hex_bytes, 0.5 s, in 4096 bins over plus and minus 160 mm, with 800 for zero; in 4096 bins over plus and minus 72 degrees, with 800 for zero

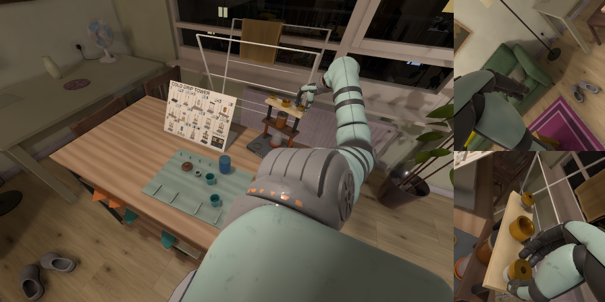R 307 412 652, 0 100 -1, -40 0 92, 26, tips 13 20 104, 20 59 106, 5 59 106. L -562 171 -151, 0 100 0, 89 0 -45, 81, tips 13 10 103, 18 -89 104, 3 -90 105. Base. Head -63 46. Camera 699, 0 72 70, 100 0 0

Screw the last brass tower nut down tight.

7FD80380D801801BF0E958068627E47F87C37F18007C97EA8007FE801800800800000800800800800800800800800800800800800800800
